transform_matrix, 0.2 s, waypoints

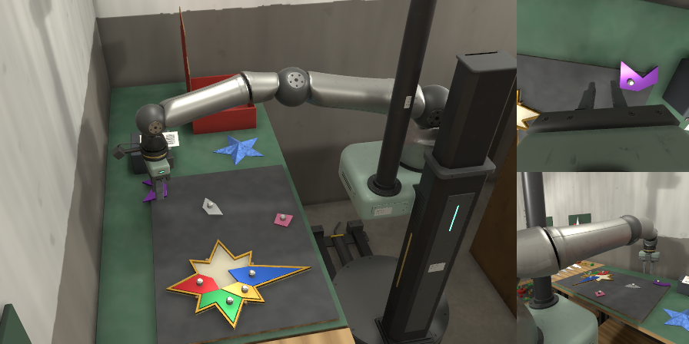R 40 742 72, -2 6 -100, 97 24 0, 28. Base. Camera -999 667 960, 76 -15 -63, -18 -98 1
matrix: -0.239 0.971 -0.018 0.040 0.969 0.239 0.058 0.742 0.060 -0.003 -0.998 0.072; gripper: 0.028
base: 0.000 0.000 0.000

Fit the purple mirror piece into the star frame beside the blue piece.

matrix: -0.239 0.971 -0.016 0.039 0.969 0.239 0.058 0.742 0.060 -0.002 -0.998 0.072
base: 0.037 0.000 0.000
